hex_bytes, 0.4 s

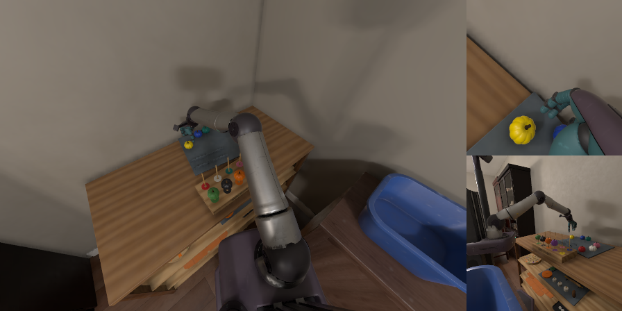R -264 645 679, 0 100 -1, -71 1 70, 72, tips 15 3 124, 24 90 126, 6 90 125, -10 40 66, -21 39 59. Base. Head -8 50. Camera 760, 0 77 64, 100 0 0

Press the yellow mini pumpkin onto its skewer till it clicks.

81686789F800800800406800800800800800800800800800800800800800800800800800800800800
